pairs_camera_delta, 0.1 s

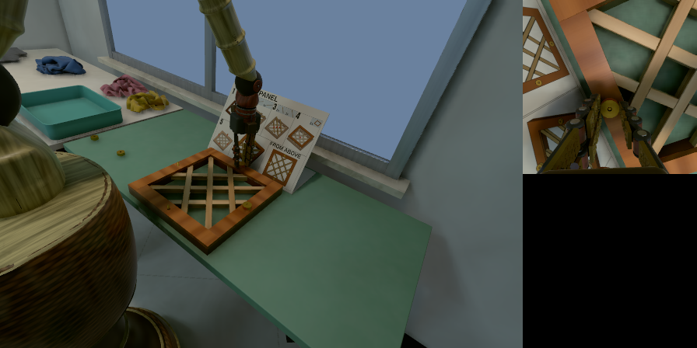R -71 -50 935, -12 81 57, -83 23 -50, 26. Base. Camera 567, 12 -81 -57

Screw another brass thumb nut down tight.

position x=+0 y=+0 z=+1 rotation rx=+0.0 ry=+0.1 rz=+0.2 grip=+15 | base forward=+0 left=+0 turn_left=+0.0
